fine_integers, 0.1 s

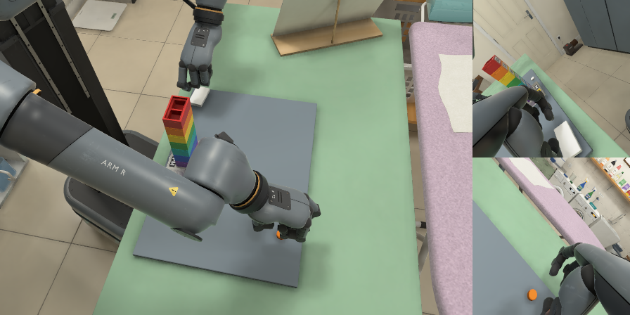R 727 -148 62, 7 -8 -99, 87 50 2, 20, tips 17 22 107, 26 72 108, 6 44 75, -13 40 66. L 391 71 67, 1 0 -100, -21 98 0, 15, tips 17 -24 108, 26 -68 109, 6 -44 75, -13 -40 66. Base. Camera 800 -403 674, -30 46 -83, 86 52 -2
72724,-14797,6240,15241,26316,-549,1997,1711,2154,10730,2627,7182,10811,560,4420,7511,-1311,4019,6612,39109,7057,6696,-3331,31156,35,1526,1746,-2411,10784,2588,-6813,10945,560,-4361,7455,-1310,-4010,6644,0,0,0

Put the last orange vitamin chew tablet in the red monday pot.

72642,-14747,4940,15237,26318,-553,1606,1708,2248,10735,2625,6776,10852,560,4319,7527,-1312,4019,6695,39108,7055,6697,-3331,31155,34,1527,1707,-2380,10835,2523,-6824,10938,560,-4359,7431,-1315,-4022,6632,5,1,3
